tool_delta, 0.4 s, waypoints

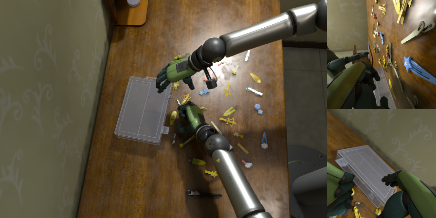R -24 938 439, -10 99 -7, -99 -10 -9, 96, tips 15 -12 123, 21 105 124, 4 104 126, -12 107 122, -29 105 102. L -16 983 342, -75 64 19, -21 5 -98, 24, tips 16 -20 106, 17 -74 108, 6 -44 74, -10 -40 66, -21 -39 60. Camera 1777, -7 93 36, 100 7 0

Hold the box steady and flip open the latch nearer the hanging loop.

R467492511499501495500t500501500i500499500m500503499r499499499l500500500 L489426533503496495501t500501500i500500500m499500500r500500500l500500500
